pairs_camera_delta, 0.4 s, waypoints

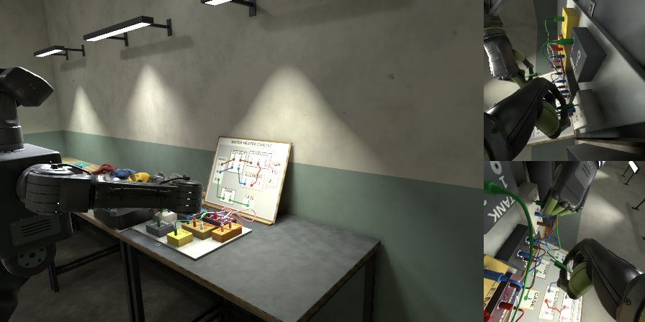R -224 128 1352, 70 28 65, -60 -25 76, 0, tips 18 35 106, 19 55 108, 7 45 63, -10 43 56, -22 41 51. L -347 209 1426, 51 45 73, -83 4 56, 1, tips 16 -35 106, 19 -56 108, 7 -45 63, -10 -43 56, -22 -41 51. Base. Camera 564, -4 -98 -21

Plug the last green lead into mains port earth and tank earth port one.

R: position x=+0 y=+0 z=+0 grip=-1 thumb thumb_x=+1 thumb_y=+9 thumb_z=-4 index index_x=+2 index_y=-10 index_z=-6 middle middle_x=+0 middle_y=+0 middle_z=+0 ring ring_x=+0 ring_y=+0 ring_z=+0 little little_x=+1 little_y=-1 little_z=+1 | L: position x=-1 y=+6 z=-1 rotation rx=-0.1 ry=+0.0 rz=+0.1 grip=-1 thumb thumb_x=+2 thumb_y=-9 thumb_z=-4 index index_x=+2 index_y=+11 index_z=-7 middle middle_x=+0 middle_y=+1 middle_z=+1 ring ring_x=+0 ring_y=+0 ring_z=+0 little little_x=+0 little_y=+0 little_z=+0 | base forward=+0 left=+0 turn_left=+0.0
